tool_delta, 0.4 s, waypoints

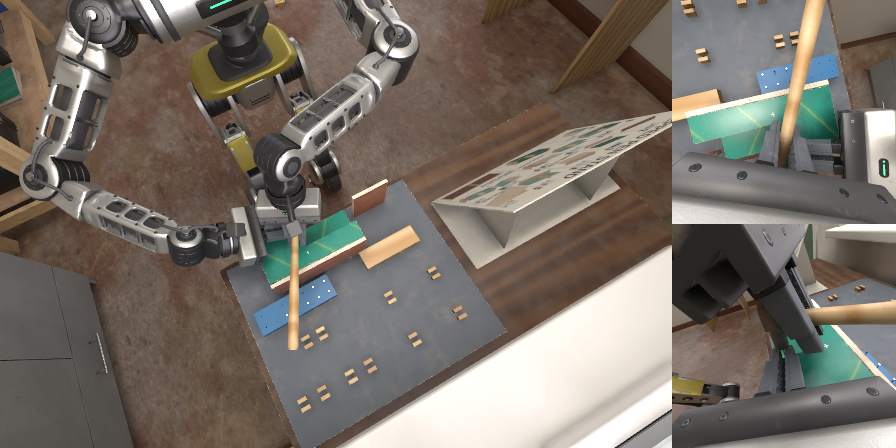R -133 684 244, 86 41 29, 32 1 -95, 5. L -118 658 212, -1 94 -33, -100 -2 -2, 12. Base. Camera 806, -6 94 34, 100 6 0

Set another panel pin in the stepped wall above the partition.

R498501497500499500502 L500500501500500500488 B500500500
